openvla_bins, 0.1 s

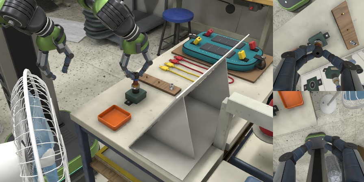R -253 -63 906, 1 81 59, -76 39 -52, 28, tips 0 -23 145, 12 22 147, -12 22 147. L -2 -61 992, 1 81 58, 97 -16 20, 16, tips 0 17 143, 12 -17 145, -12 -16 145. Base. Camera 647, -1 -81 -59

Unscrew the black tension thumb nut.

128 128 128 128 128 128 57 128 128 128 128 128 128 128 128 128 128 128 128 127 94 103 3 128 128 128 128 128 128 128 128 128 128 128 128
